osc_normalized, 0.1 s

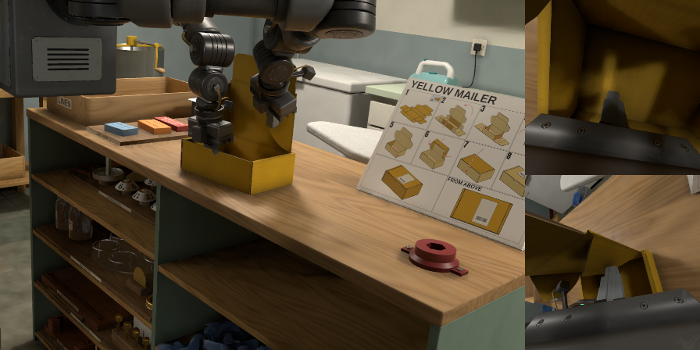R 565 -72 149, 45 49 -75, 16 -87 -47, 0. L 478 41 16, 14 3 -99, 18 -98 0, 0. Base. Camera -338 -1216 454, 59 76 -29, 80 -59 8

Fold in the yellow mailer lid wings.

[0.045, 0.039, 0.004, 0.000, 0.000, 0.000, 1.00, 0.000, 0.000, 0.000, 0.000, 0.000, 0.000, 1.00, 0.000, 0.000, 0.000]
